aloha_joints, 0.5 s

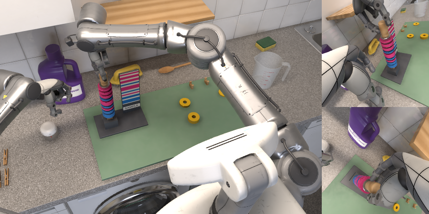R joints 113 18 -93 60 109 -84 62, 695 81 301, -47 -5 -88, 88 -5 -46, 29, tips 15 27 134, 26 72 135, 7 73 135, -11 46 60. L joints 71 72 -57 105 106 -58 7, 653 236 245, -18 -19 -97, -72 69 0, 23, tips 15 -23 122, 17 -78 124, 7 -48 80, -11 -44 71. Torso joints 797. Camera -78 221 1054, 57 -28 -77, -41 -91 3
[1.232, 1.257, -1.001, 1.824, 1.849, -1.008, 0.118, 0.22, 0.015, -0.023, 0.122, 0.017, -0.078, 0.124, 0.007, -0.048, 0.080, -0.011, -0.044, 0.071, 1.974, 0.321, -1.619, 1.047, 1.908, -1.459, 1.088, 0.28, 0.015, 0.027, 0.134, 0.026, 0.072, 0.135, 0.007, 0.073, 0.135, -0.011, 0.046, 0.060, 0.797]

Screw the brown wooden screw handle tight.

[1.231, 1.257, -1.002, 1.825, 1.847, -1.007, 0.118, 0.22, 0.015, -0.023, 0.122, 0.017, -0.078, 0.124, 0.007, -0.048, 0.080, -0.011, -0.044, 0.071, 1.894, 0.322, -1.441, 1.053, 1.854, -1.413, 0.011, 0.31, 0.015, 0.026, 0.134, 0.026, 0.074, 0.135, 0.007, 0.076, 0.135, -0.011, 0.046, 0.060, 0.798]
